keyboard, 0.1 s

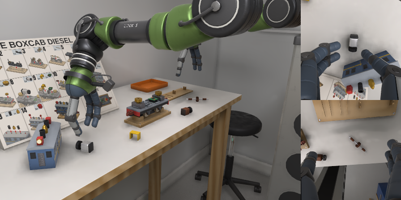R 156 219 1058, 0 100 0, 62 0 78, 126, tips 0 -75 145, 12 74 147, -12 74 147. L -164 280 634, 1 100 3, -35 3 -94, 39, tips 0 28 146, 12 -27 147, -12 -28 147. Base. Camera 351, 1 31 95, 100 -2 0

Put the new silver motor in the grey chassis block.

L> a1 f11 s1 x1 thumb 0 -2 1 index 0 1 0 middle 0 2 0
